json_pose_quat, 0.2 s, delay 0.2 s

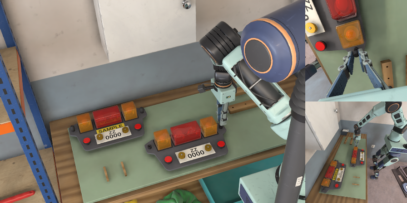R 499 31 83, 1 -1 -100, 100 0 1, 16. Base. Camera -565 561 1187, 74 -18 -64, -30 -95 -8
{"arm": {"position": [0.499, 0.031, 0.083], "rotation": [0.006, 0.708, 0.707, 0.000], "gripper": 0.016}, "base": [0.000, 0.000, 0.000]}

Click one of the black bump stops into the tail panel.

{"arm": {"position": [0.500, 0.032, 0.074], "gripper": 0.008}}
